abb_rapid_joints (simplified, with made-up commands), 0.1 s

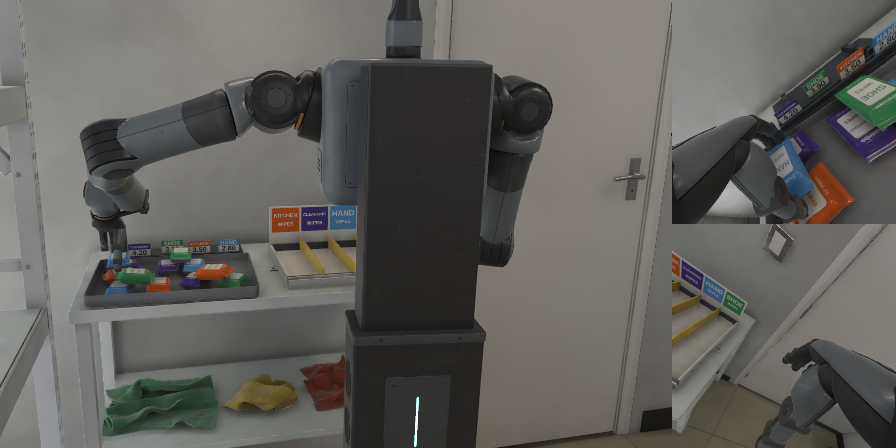R joints 9 -3 14 143 3 -115 -10, 424 -315 252, 0 0 -100, 100 0 0, 96, tips 17 -13 122, 29 106 123, 6 107 125, -18 107 121. L joints -13 75 -12 88 66 -30 15, 475 605 42, 0 0 -100, -98 -18 0, 80, tips 17 1 123, 28 -96 125, 6 -96 125, -13 -40 67. Torso joints 759. Base. Camera -1057 233 511, 97 -10 -24, -10 -99 2
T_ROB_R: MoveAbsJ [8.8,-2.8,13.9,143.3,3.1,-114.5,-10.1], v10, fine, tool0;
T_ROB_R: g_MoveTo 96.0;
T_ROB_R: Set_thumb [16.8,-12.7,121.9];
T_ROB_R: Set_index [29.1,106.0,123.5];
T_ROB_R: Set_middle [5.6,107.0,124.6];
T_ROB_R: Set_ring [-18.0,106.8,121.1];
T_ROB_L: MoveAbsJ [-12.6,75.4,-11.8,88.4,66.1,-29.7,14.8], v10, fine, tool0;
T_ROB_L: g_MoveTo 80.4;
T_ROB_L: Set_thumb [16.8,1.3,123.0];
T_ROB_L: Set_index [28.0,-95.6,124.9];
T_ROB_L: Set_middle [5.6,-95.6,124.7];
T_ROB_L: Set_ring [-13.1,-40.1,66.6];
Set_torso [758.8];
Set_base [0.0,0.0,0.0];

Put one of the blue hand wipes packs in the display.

T_ROB_L: MoveAbsJ [-12.4,75.2,-11.9,88.3,66.0,-29.6,14.7], v10, fine, tool0;
T_ROB_L: g_MoveTo 63.0;
T_ROB_L: Set_thumb [16.8,-6.2,124.1];
T_ROB_L: Set_index [27.0,-84.8,124.9];
T_ROB_L: Set_middle [5.6,-84.3,124.8];
T_ROB_L: Set_ring [-13.2,-40.1,66.7];
